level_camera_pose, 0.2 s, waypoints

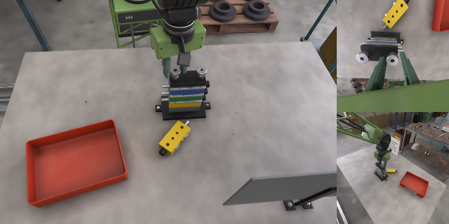R 31 468 414, 0 100 0, -93 0 -38, 36. Base. Camera 638, 3 85 53, 100 -3 0
R508617353500600500407500462036 B500500500

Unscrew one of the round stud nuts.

R508617354500600500408500461036
